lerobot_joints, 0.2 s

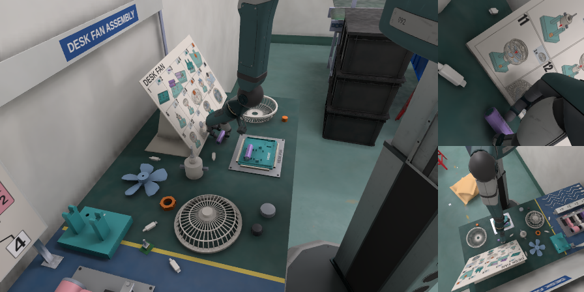R joints 53 92 85 -37 -27, 367 -413 18, -16 -25 -96, 85 -53 0, 11, tips 15 28 124, 15 66 125, 7 43 71. Torso joints 939. Base. Camera 543 352 608, -17 -76 -63, -97 25 -4
{"j1.pos": 53.2, "j2.pos": 91.8, "j3.pos": 85.5, "j4.pos": -37.2, "j5.pos": -27.0, "grip.pos": 12, "thumb_x.pos": 15.3, "thumb_y.pos": 27.9, "thumb_z.pos": 124.2, "index_x.pos": 15.1, "index_y.pos": 65.8, "index_z.pos": 125.5, "middle_x.pos": 6.8, "middle_y.pos": 43.0, "middle_z.pos": 71.0, "t1.pos": 938.7, "forward.pos": 0.0, "left.pos": 0.0, "turn_left.pos": 0.0}

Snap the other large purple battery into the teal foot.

{"j1.pos": 53.1, "j2.pos": 91.7, "j3.pos": 86.0, "j4.pos": -37.6, "j5.pos": -27.0, "grip.pos": 12, "thumb_x.pos": 15.3, "thumb_y.pos": 27.8, "thumb_z.pos": 124.2, "index_x.pos": 14.9, "index_y.pos": 65.6, "index_z.pos": 125.4, "middle_x.pos": 5.8, "middle_y.pos": 43.0, "middle_z.pos": 72.4, "t1.pos": 938.7, "forward.pos": 0.1, "left.pos": 0.0, "turn_left.pos": 0.0}
